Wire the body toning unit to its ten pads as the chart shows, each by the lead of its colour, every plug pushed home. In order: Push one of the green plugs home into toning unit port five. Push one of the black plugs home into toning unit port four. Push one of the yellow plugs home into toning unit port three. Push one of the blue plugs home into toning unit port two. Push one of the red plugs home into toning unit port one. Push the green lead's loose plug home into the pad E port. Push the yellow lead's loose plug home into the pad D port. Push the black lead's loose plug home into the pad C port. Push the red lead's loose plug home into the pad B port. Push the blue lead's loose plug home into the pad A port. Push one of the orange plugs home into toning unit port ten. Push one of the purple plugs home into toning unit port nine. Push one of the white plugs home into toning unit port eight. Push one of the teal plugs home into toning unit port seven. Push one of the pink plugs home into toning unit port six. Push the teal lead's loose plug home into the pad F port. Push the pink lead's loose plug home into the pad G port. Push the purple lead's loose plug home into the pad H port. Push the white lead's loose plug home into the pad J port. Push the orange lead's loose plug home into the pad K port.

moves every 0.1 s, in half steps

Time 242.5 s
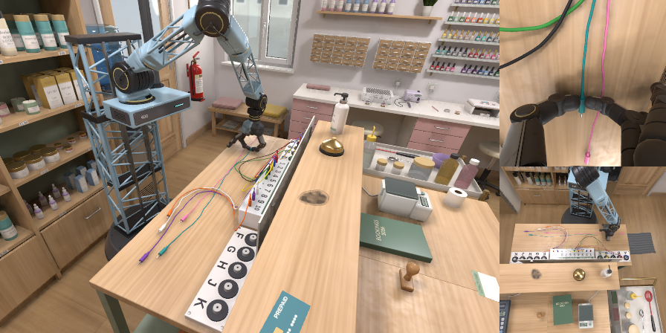C531 R510667570495600502407495537005t500484658i530618662m500512660r470616664e470507514

hold
hold
hold
R500488500
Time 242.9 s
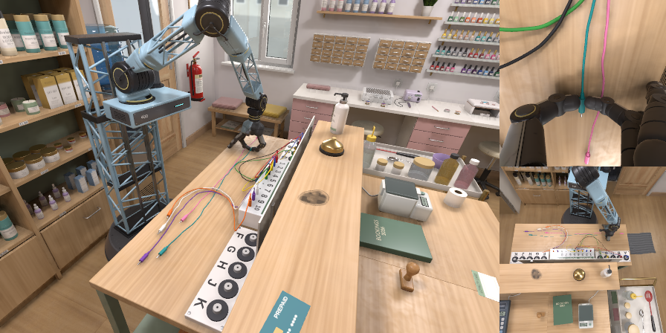C531 R510667570495600502407495537005t500484658i530614666m500512660r470613666e470507513

R502472496
R508448479498498500500r500500501
R516428458494496503500t500503498i500499500m500495497r500499501
R524412435492496503500t500504498i500498501m500494497r500497503
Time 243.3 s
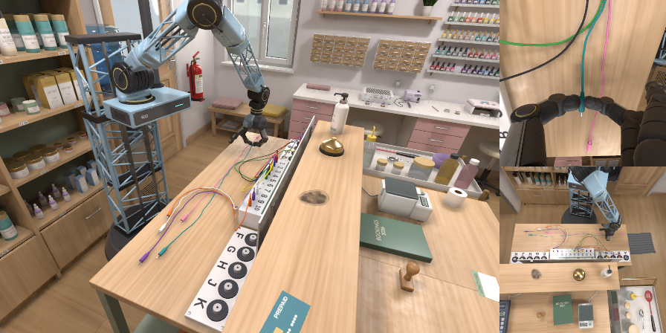C531 R511657565495600500407495536004t500484658i530613666m500512660r470613666e464501511

R526410417488496503500i500496502m500493497r500495503
R521416402482494506500t500505497i500495503m500492496r500495503
R514428394476492506500i500494504r500496503
R503444385471490507500t500506497i500494504m500491495r500495503
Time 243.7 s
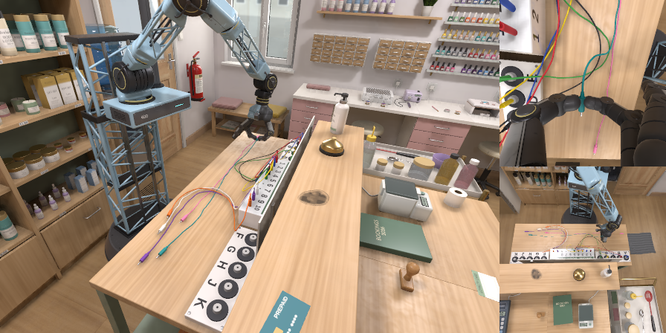C531 R516639543492599486405497532004t500484658i530607670m500512660r470608670e453492507

R493456378467490507500
R484468373463488508500t500507496i500495503m500489494e481474514
R478478372460488506500t500508496i500495503m500488494r500495502e488480517
R472484372458486506500i500495502m500488493r500494503e494484521
